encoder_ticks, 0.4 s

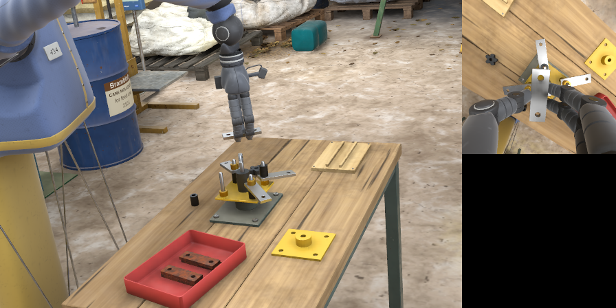R joints 118 38 -121 117 -69 13 -121, 684 -191 214, 1 0 -100, 30 -95 0, 24, tips 0 -24 176, 15 23 177, -15 23 177. Torso joints 730. Base. Camera 975 -1810 816, -18 91 -37, 98 15 -12
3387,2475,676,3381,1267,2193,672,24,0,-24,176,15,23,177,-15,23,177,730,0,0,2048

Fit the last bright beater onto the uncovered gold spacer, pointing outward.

3397,2568,631,3489,1272,2138,550,9,0,-6,169,15,8,172,-15,8,172,729,0,0,2048
